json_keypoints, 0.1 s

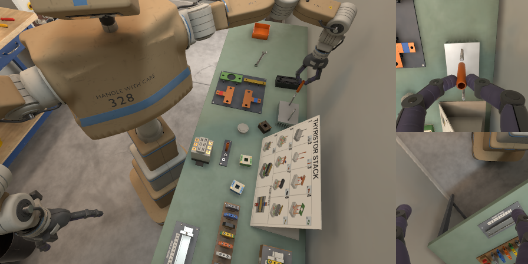R 314 -352 290, 0 0 -100, 0 100 0, 126, tips 0 -74 146, 0 74 147. L 277 687 216, 0 -1 -100, 78 63 -1, 9, tips 0 12 146, 0 -13 147. Base. Camera 567 -106 918, -43 29 -86, 57 82 -1
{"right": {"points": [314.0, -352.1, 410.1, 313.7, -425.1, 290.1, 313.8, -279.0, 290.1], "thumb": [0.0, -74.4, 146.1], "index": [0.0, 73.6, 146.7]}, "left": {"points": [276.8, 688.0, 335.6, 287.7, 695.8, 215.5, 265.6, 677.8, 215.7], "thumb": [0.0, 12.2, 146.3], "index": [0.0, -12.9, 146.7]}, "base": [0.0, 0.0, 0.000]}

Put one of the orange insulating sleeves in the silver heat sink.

{"right": {"points": [313.7, -352.2, 410.1, 313.6, -425.1, 290.0, 313.7, -279.0, 290.1]}, "left": {"points": [274.8, 690.8, 325.6, 282.5, 696.0, 205.5, 267.0, 683.3, 205.7], "thumb": [0.0, 6.8, 144.4], "index": [0.0, -6.0, 144.4]}, "base": [0.1, -0.2, 0.000]}
